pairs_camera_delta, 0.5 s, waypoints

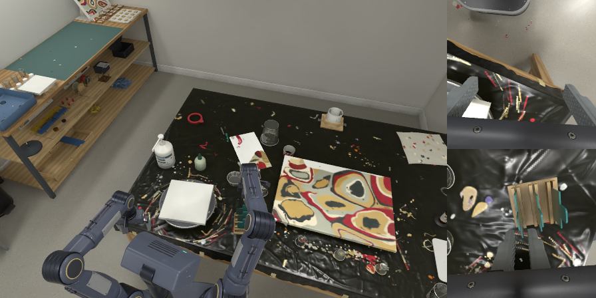R 114 247 1472, 1 68 73, -13 73 -67, 16. L -392 352 1334, 1 68 74, -100 5 -3, 110. Base. Camera 1441, -1 -68 -74

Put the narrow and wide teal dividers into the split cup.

R: position x=-4 y=+17 z=+26 rotation rx=+0.3 ry=-3.6 rz=-3.5 | L: position x=-75 y=+21 z=-18 rotation rx=-0.1 ry=+0.0 rz=+0.0 | base forward=+0 left=+0 turn_left=+0.0
